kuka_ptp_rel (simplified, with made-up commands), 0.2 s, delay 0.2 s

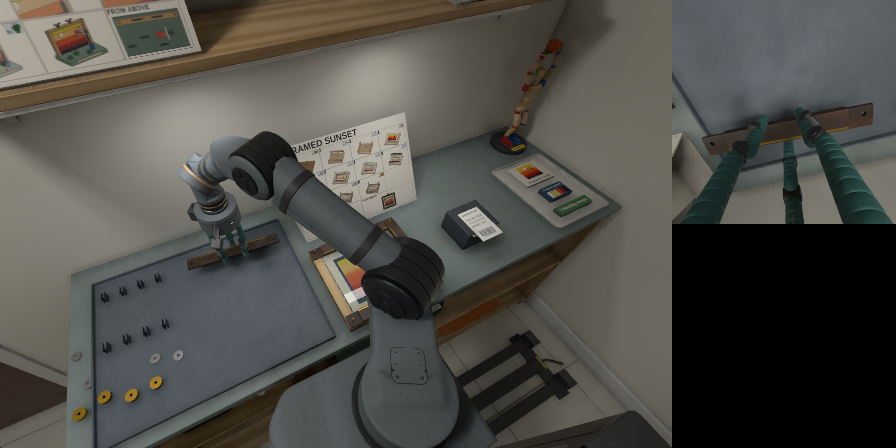R joints 28 -59 62 66 -16 60 -11, 610 171 64, 1 0 -100, -44 90 0, 48. Torso joints 756. Base. Head -26 50. Camera 10 137 825, 58 -28 -77, -43 -90 0

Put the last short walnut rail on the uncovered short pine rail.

PTP_REL {A1 7.80, A2 -7.10, A3 -3.76, A4 8.79, A5 1.35, A6 -5.68, A7 13.90}
GRIP(38.5)
